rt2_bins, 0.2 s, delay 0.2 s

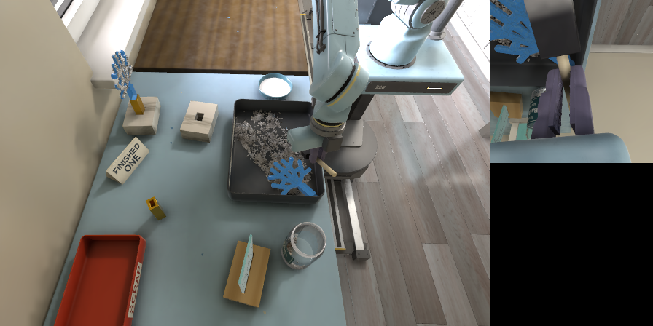R 536 -326 96, 17 5 -98, -27 96 1, 9. Base. Camera 865 -498 614, -51 0 -86, -2 100 1

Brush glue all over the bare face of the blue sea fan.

0 128 128 120 128 127 128 255 128 128 128
